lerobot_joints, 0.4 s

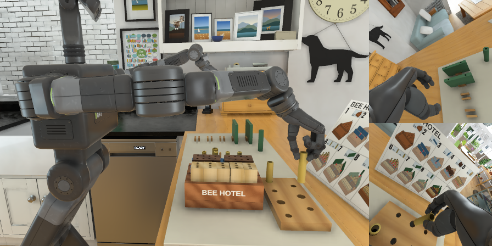R joints 94 22 -95 61 -110 61 -136, 676 -139 157, 0 0 -100, 100 2 0, 12, tips 16 33 125, 22 59 126, 4 59 126, -10 40 66, -21 39 60. L joints 113 80 -94 96 74 -78 36, 470 498 265, 1 0 -100, -94 -34 0, 44, tips 15 -17 125, 24 -76 126, 6 -76 125, -10 -40 67, -21 -39 60. Torso joints 374. Base. Camera 408 -805 404, -8 97 -23, 100 7 -2
{"right_j1.pos": 94.5, "right_j2.pos": 22.5, "right_j3.pos": -94.8, "right_j4.pos": 61.2, "right_j5.pos": -110.1, "right_j6.pos": 60.6, "right_j7.pos": -135.6, "right_grip.pos": 12, "right_thumb_x.pos": 15.6, "right_thumb_y.pos": 32.6, "right_thumb_z.pos": 124.9, "right_index_x.pos": 21.7, "right_index_y.pos": 59.2, "right_index_z.pos": 125.7, "right_middle_x.pos": 4.3, "right_middle_y.pos": 59.0, "right_middle_z.pos": 125.6, "right_ring_x.pos": -9.8, "right_ring_y.pos": 40.3, "right_ring_z.pos": 66.3, "right_little_x.pos": -21.0, "right_little_y.pos": 38.8, "right_little_z.pos": 59.6, "left_j1.pos": 113.4, "left_j2.pos": 79.5, "left_j3.pos": -93.8, "left_j4.pos": 96.0, "left_j5.pos": 74.5, "left_j6.pos": -77.9, "left_j7.pos": 35.8, "left_grip.pos": 46, "left_thumb_x.pos": 15.5, "left_thumb_y.pos": -17.0, "left_thumb_z.pos": 124.8, "left_index_x.pos": 23.6, "left_index_y.pos": -75.8, "left_index_z.pos": 125.8, "left_middle_x.pos": 6.0, "left_middle_y.pos": -76.4, "left_middle_z.pos": 125.5, "left_ring_x.pos": -9.9, "left_ring_y.pos": -40.1, "left_ring_z.pos": 66.5, "left_little_x.pos": -21.0, "left_little_y.pos": -39.3, "left_little_z.pos": 59.8, "t1.pos": 374.0, "forward.pos": 0.0, "left.pos": 0.0, "turn_left.pos": 0.0}

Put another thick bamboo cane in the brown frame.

{"right_j1.pos": 99.9, "right_j2.pos": 26.7, "right_j3.pos": -91.4, "right_j4.pos": 76.0, "right_j5.pos": -104.6, "right_j6.pos": 65.3, "right_j7.pos": -140.5, "right_grip.pos": 0, "right_thumb_x.pos": 16.6, "right_thumb_y.pos": 48.8, "right_thumb_z.pos": 120.0, "right_index_x.pos": 20.6, "right_index_y.pos": 48.6, "right_index_z.pos": 122.1, "right_middle_x.pos": 4.6, "right_middle_y.pos": 53.7, "right_middle_z.pos": 123.5, "right_ring_x.pos": -9.2, "right_ring_y.pos": 40.4, "right_ring_z.pos": 66.1, "right_little_x.pos": -21.5, "right_little_y.pos": 38.8, "right_little_z.pos": 59.6, "left_j1.pos": 113.4, "left_j2.pos": 79.5, "left_j3.pos": -93.8, "left_j4.pos": 95.9, "left_j5.pos": 74.5, "left_j6.pos": -77.9, "left_j7.pos": 35.8, "left_grip.pos": 46, "left_thumb_x.pos": 15.4, "left_thumb_y.pos": -17.1, "left_thumb_z.pos": 124.8, "left_index_x.pos": 23.0, "left_index_y.pos": -76.4, "left_index_z.pos": 126.0, "left_middle_x.pos": 6.2, "left_middle_y.pos": -76.5, "left_middle_z.pos": 125.5, "left_ring_x.pos": -9.9, "left_ring_y.pos": -40.1, "left_ring_z.pos": 66.7, "left_little_x.pos": -21.5, "left_little_y.pos": -39.4, "left_little_z.pos": 59.8, "t1.pos": 373.9, "forward.pos": 0.0, "left.pos": 0.0, "turn_left.pos": 0.0}
